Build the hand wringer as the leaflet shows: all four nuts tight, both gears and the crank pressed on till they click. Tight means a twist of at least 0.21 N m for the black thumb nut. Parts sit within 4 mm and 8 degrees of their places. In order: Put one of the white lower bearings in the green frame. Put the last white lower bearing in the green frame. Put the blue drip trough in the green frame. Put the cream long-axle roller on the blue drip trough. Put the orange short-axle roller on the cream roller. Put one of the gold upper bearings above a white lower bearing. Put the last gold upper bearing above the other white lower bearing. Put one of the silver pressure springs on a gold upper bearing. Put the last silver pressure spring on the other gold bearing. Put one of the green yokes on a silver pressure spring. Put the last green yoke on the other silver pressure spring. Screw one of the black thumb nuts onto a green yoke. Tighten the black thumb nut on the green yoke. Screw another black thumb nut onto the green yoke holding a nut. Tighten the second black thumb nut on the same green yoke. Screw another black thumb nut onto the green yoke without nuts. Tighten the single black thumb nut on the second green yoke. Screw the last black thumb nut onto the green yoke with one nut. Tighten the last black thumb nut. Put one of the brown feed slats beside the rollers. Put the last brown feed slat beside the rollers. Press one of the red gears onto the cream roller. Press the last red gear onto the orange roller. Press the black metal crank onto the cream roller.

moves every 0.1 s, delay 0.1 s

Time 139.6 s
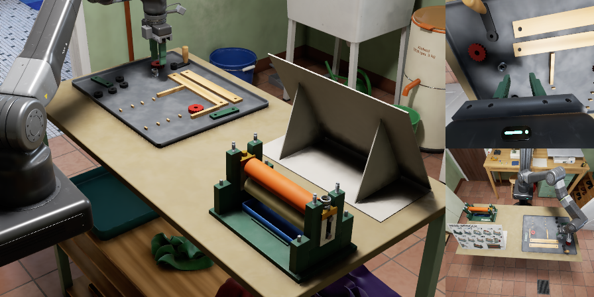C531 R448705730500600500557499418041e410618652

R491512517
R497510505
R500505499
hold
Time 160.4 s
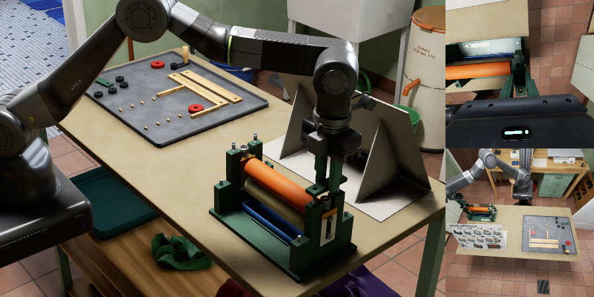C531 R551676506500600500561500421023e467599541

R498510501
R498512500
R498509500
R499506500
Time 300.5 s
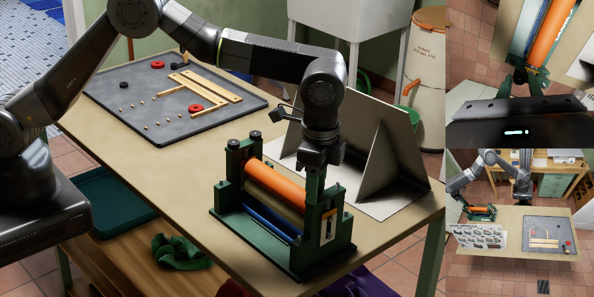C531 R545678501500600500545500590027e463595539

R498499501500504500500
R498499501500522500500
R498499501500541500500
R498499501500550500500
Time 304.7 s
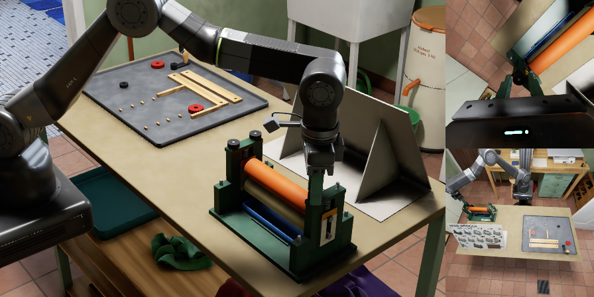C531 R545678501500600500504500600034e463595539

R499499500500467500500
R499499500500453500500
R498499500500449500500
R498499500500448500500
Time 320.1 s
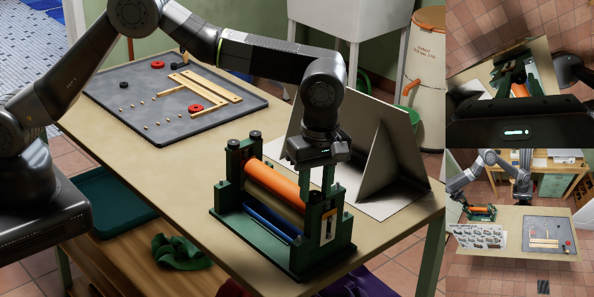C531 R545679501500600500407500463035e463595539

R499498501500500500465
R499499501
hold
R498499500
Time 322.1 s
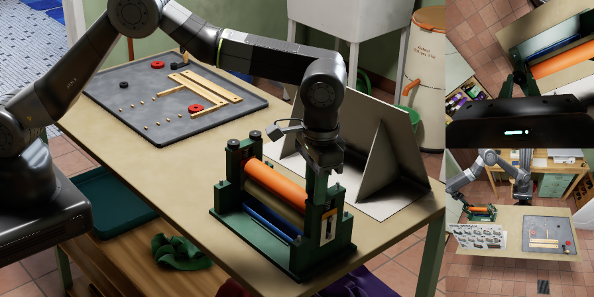C531 R545679501500600500476500597027e463595539

R498499501501504500500
hold
R498499501500501500500
hold
R498499501500502500500
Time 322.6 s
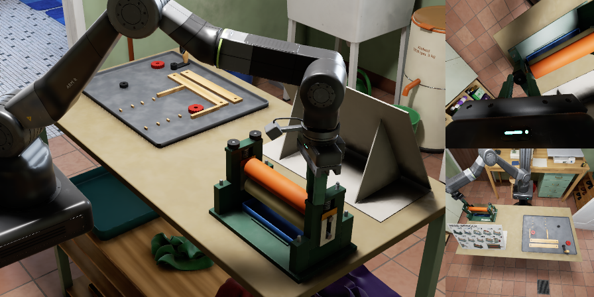C531 R545679501500600500479500598027e463595539

R498499501500507500500
R498499501500512500500
R498499501500509500500
hold
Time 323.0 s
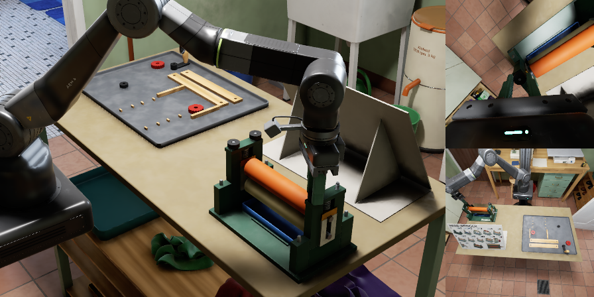C531 R545679501500600500490500599027e463595539

hold
R498499501500507500500
R498499501500513500500
R499499501500510500500
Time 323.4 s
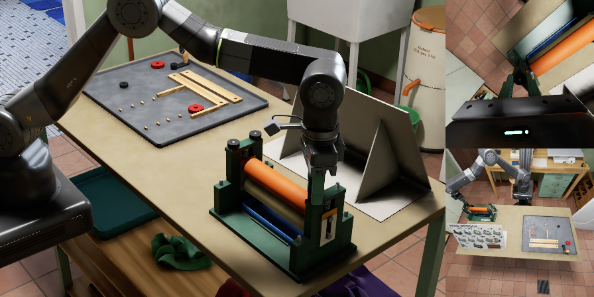C531 R545679501500600500500500600026e463595539

hold
hold
R499499501501500500510
R499499501501500500509
hold
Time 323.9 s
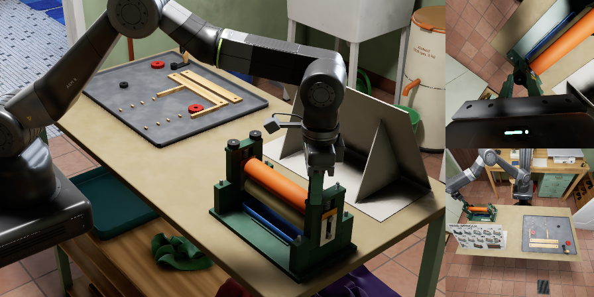C531 R545679501500600500503500600026e463595539

hold
hold
hold
R498499500500497500500
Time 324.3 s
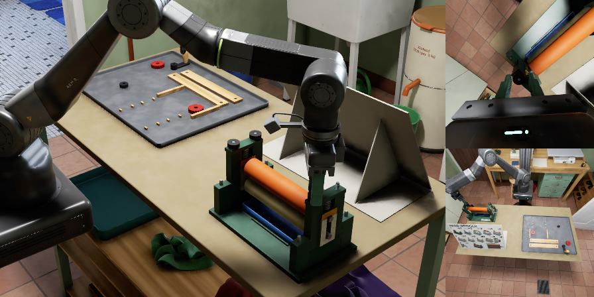C531 R545679501500600501503499600035e464596539

R498499500500478500500
R498498500500458499500
R499498500500449499500
R499499500500448500500
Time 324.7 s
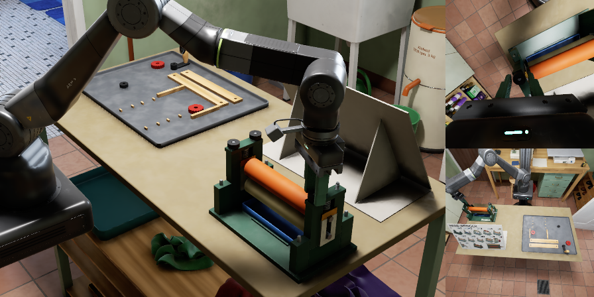C531 R545678501500600500453500588035e463595539

R499500500500447500500
R498499500500447500500
R498498500500448500500
R498499501500448500500
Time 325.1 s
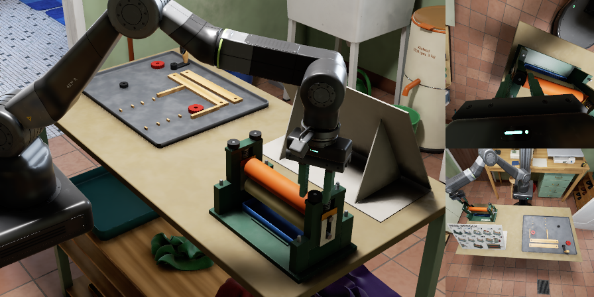C531 R545679501500600500404500528035e463595539

R499499501500447499500
R499499500501451499500
R498499500500470500500
R498499500500489500500
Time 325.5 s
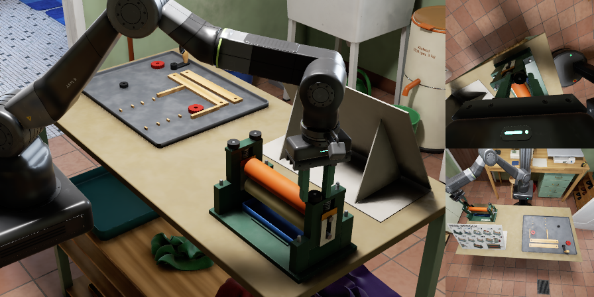C531 R545679501500600500407500464035e463595539

R499499501500498500500
R499499500500500500465
hold
hold
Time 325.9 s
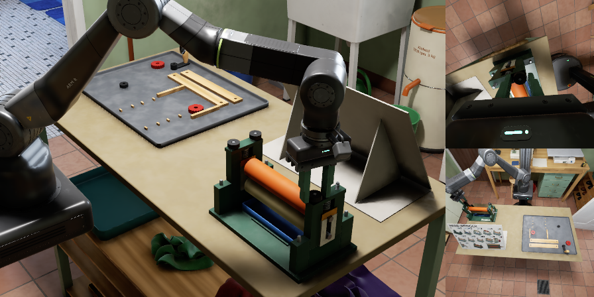C531 R545679501500600500408500462035e463595539

hold
hold
hold
R499499500500504500500
R499499500500521500500
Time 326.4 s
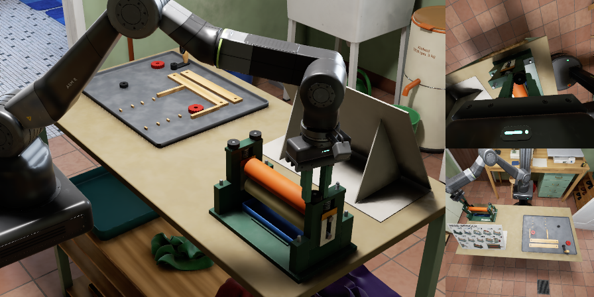C531 R545679501500600500407500463026e464596539

R499499500500539500500
R498499501500548500500
R498499501500549500500
R498499500500548500500
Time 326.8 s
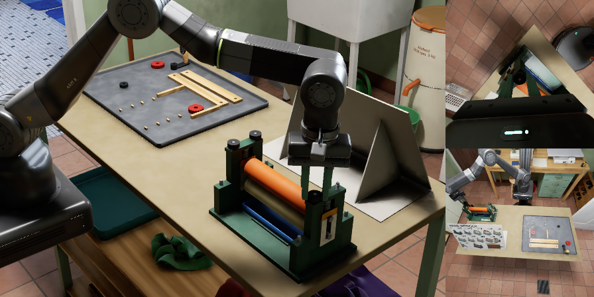C531 R545679501500600501406500534028e463595539

R498499500500549500500
R498499500500549500500
R498499500500547500500
R498499500500541501500
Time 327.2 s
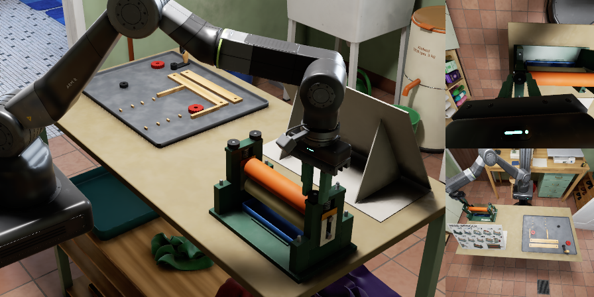C531 R545679501500600501444500583027e463595539

R498499501500531501500
R499499501499522500500
R498499501500517500500
R498499501500510500500
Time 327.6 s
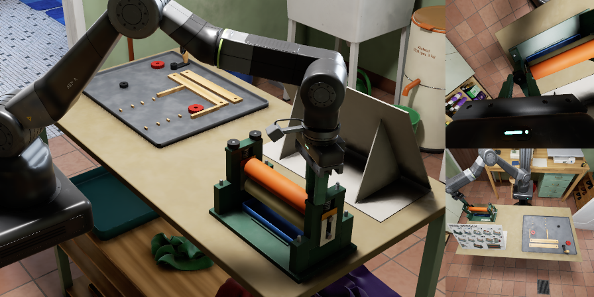C531 R545679501500600500476500597027e463595539

hold
hold
R498499501500507500500
R498499501500513500500
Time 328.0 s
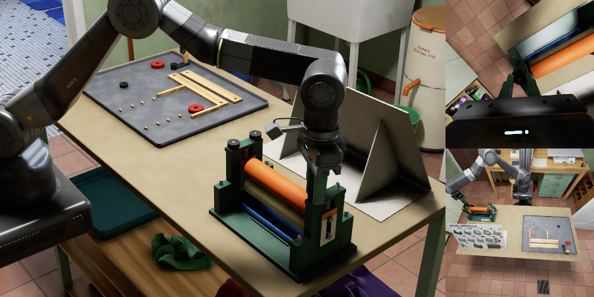C531 R545679501500600500482500598027e463595539

R498499501500510500500
hold
hold
R498499501501507500500
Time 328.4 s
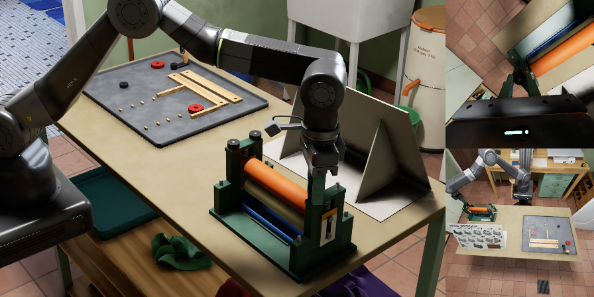C531 R545679501500600500491500600027e463595539

R498499501501513500500
R498499501500509500500
R499498501500503500500
hold
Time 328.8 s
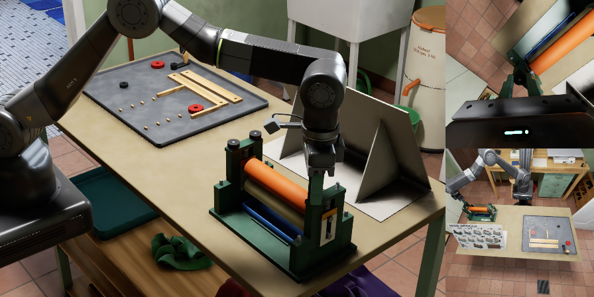C531 R545679501500600500503500600026e463595539

hold
R499499501500500499510
R499499501500500499509
R499499501500500500500
hold
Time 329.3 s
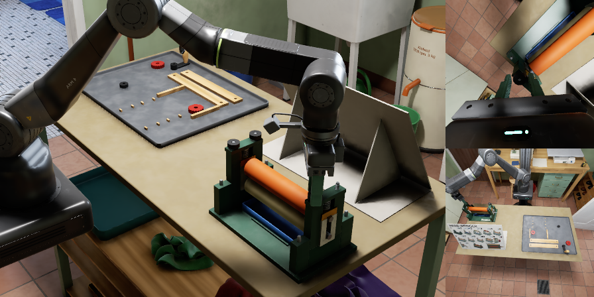C531 R545679501500600500503500600036e463595539

R499499500500488500500
R498498500500467500500
R498499500500453500500
R498499500500448499500
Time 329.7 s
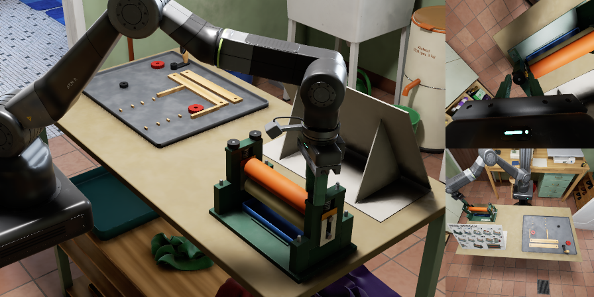C531 R545679501500600500462500592035e463595539

R499499500501447499500
R499498500501447500500
R499499500500448500500
R498499500500448500500
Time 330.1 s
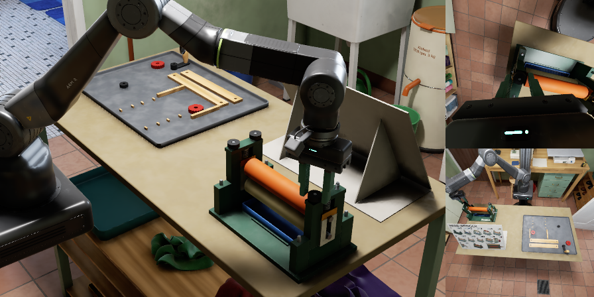C531 R545679501500600500404500528035e463595539

R498499500500447500500
R499499500500447500500
R499499501500460499500
R498499501500481500500
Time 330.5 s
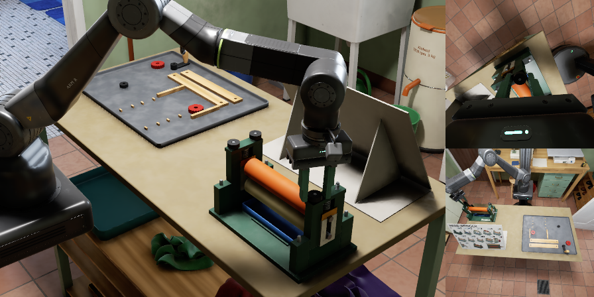C531 R545679501500600500406500467035e463595539

R498499500500495500500
R499499500
R498499500500500500465
hold
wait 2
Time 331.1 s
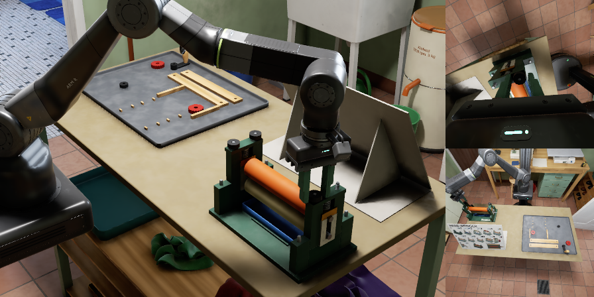C531 R545679501500600500407500462035e463595539

hold
hold
hold
hold
R499499500500511500500
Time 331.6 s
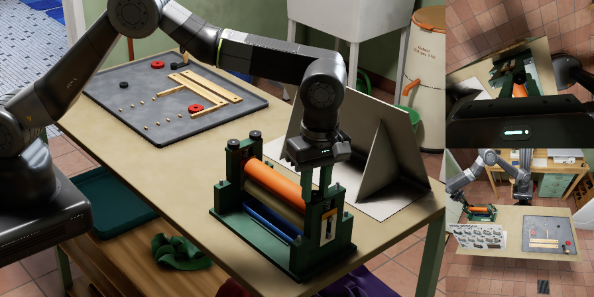C531 R545679501500600500407500462026e463595539

R499499500500530500500
R499499500500545500500
R498499500500549500500
R498499501500549500500
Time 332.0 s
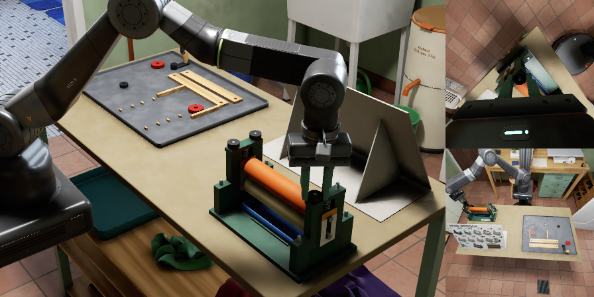C531 R545679501500600501401500517027e464596539

R498499500500549500500
R498499500499549500500
R498499500499549500500
R498499501500544500500
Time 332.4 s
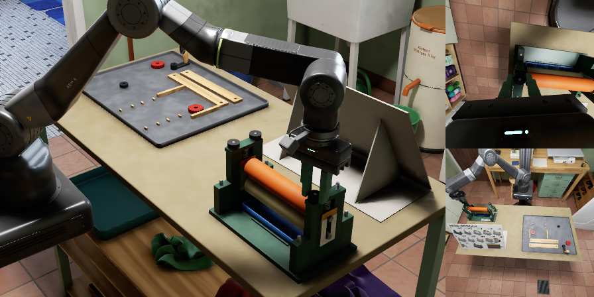C531 R545679501500600500437500578028e463595539

R498499501500536500500
R498499501500527500500
R498499501500519500500
R498499501500513500500
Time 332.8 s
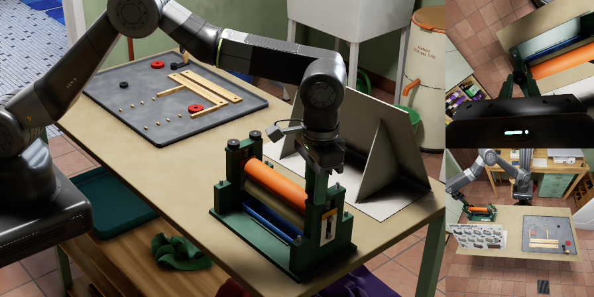C531 R545679501500600500474500596027e463595539

hold
hold
hold
R498499501501507500500
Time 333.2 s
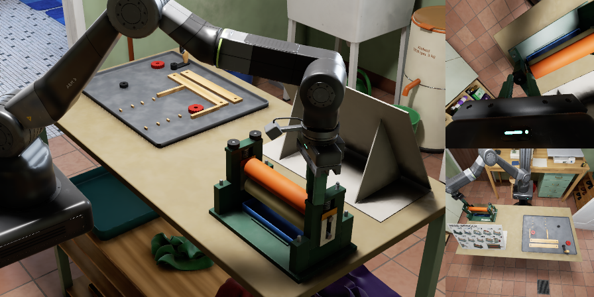C531 R545679501500600500479500598027e463595539

R498499501501513500500
R498499501500510500500
hold
hold
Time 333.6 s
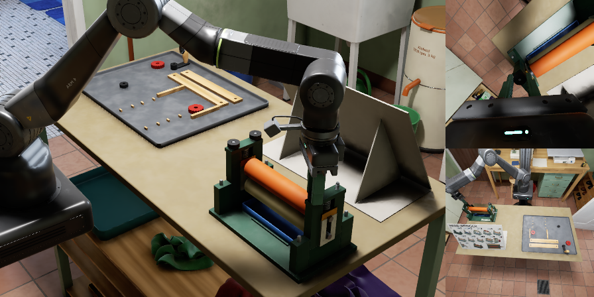C531 R545679501500600500491500600027e463595539

R499499501500507500500
R499499501500513500500
R498499501500510500500
hold
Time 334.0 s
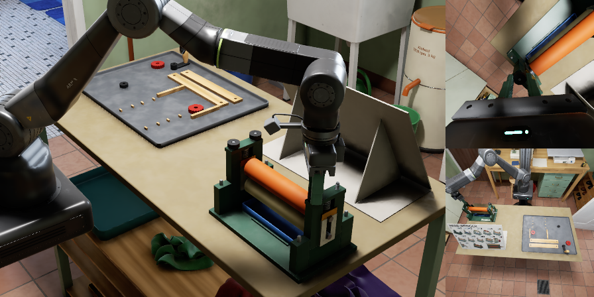C531 R545679501500600500503500600026e463595539

hold
R498499501501500500510
R498499501501500500509
hold
R498499501500499500500
hold
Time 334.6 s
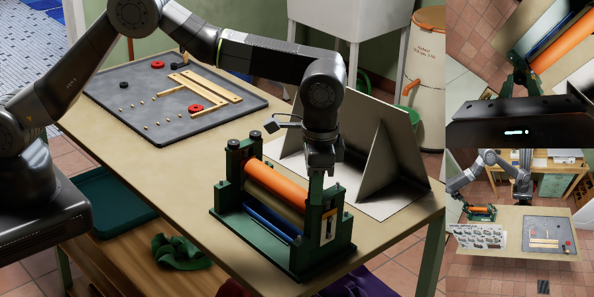C531 R545679501500600500504500600036e463595539

hold
R499499500500497500500
R499499500500478500500
R499499500500458500500
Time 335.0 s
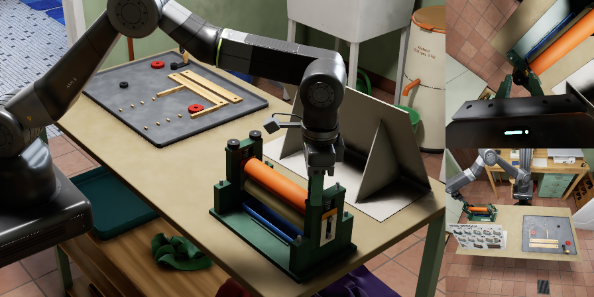C531 R545679501500600500497500600035e463595539

R499499500500449500500
R498498500501447500500
R498498500501447500500
R498499500500448499500
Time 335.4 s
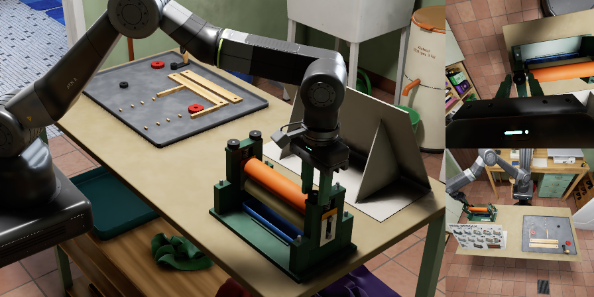C531 R545679501500600501429499570035e463596539

R499499501500448499500
R499499501500447500500
R499499500500447500500
R498499500500451500500
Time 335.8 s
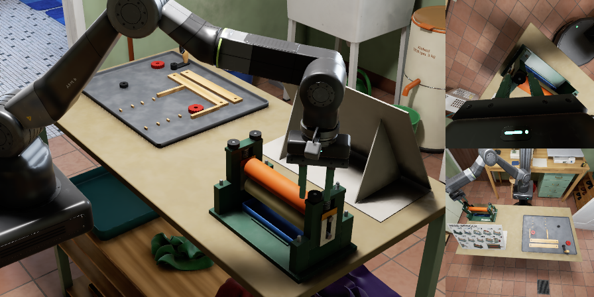C531 R545679501500600500400500498035e463595539

R498499500500469500500
hold
hold
R499499500500500500465
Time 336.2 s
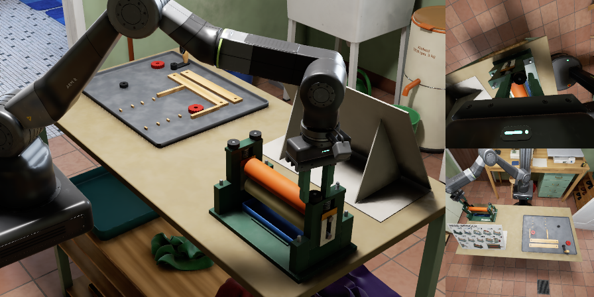C531 R545679501500600500408500462035e463595539

hold
hold
hold
hold
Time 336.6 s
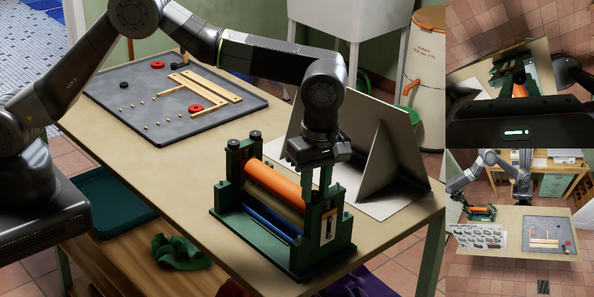C531 R545679501500600500408500462026e464596539

hold
R499498501500504499500
R499498501500520500500
R499498501500539500500
R499498500500548500500
R499499500500549499500
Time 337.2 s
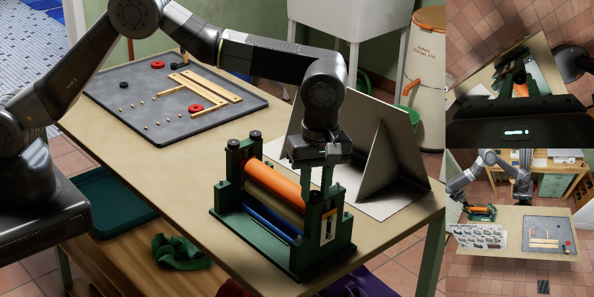C531 R545679501499600500400499498027e464596539

R498499500500549500500
R498499500500549500500
R498499500500549500500
R498499500500547500500
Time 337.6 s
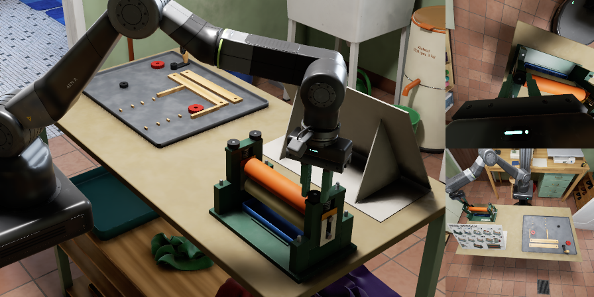C531 R545679501500600501424500565027e463595539

R498499500500541500500
R498499501500531500500
R498499501500522500500
R498499501500516501500
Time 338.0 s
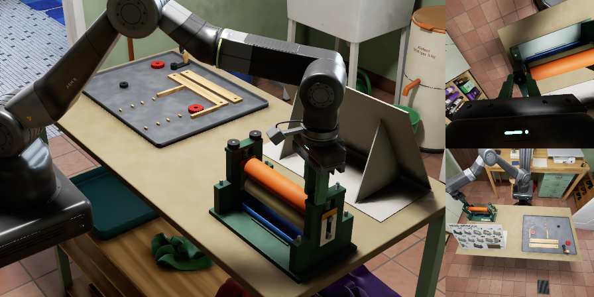C531 R545679501500600500467500594027e463595539

R498499501500510500500
R499499501500504500500
hold
hold
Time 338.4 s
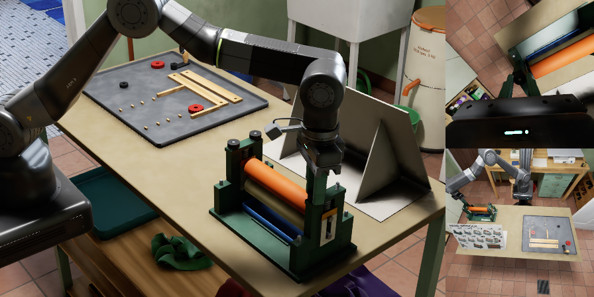C531 R545679501500600500478500598027e463595539

R498499501500507500500
R498499501500513500500
R498499501500510500500
hold
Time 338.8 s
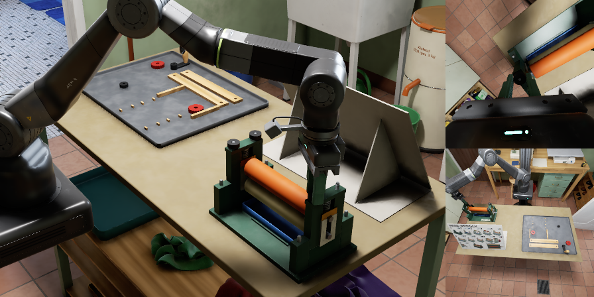C531 R545679501500600500489500599027e463595539

hold
R498499501500501500510
R498499501500501500508
hold
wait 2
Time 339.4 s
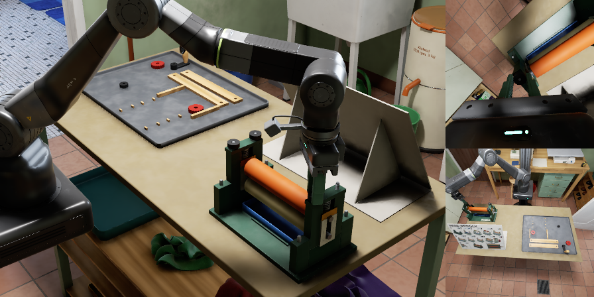C531 R545679501500600500490500599035e463595539

hold
hold
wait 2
R498483501500498500500
R496467504500495500500
